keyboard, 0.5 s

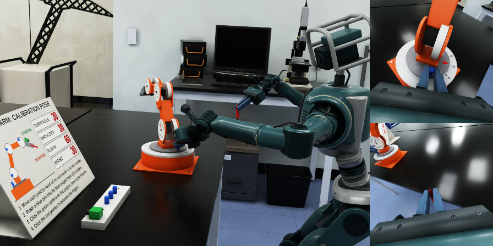R 267 417 2048, -75 58 -31, -38 -1 92, 11. L -1 454 1539, -42 57 71, 86 0 51, 12. Base. Camera 546, 1 24 97, 100 -4 0

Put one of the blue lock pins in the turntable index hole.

R> x10 L> f6 x12
